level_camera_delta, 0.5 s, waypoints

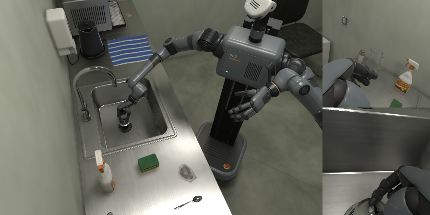R -221 1294 964, 0 89 -45, -98 9 16, 5, tips 17 30 123, 25 60 124, 6 45 64, -14 43 57. L 313 806 685, -76 59 27, 34 2 94, 96, tips 17 13 122, 29 -106 124, 6 -107 125, -18 -107 121. Camera 2092, 1 77 63, 100 -1 0

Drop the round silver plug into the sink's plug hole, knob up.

R501533486500500500495t502516495i499485494m500499501r500500500 L500500500500500500500
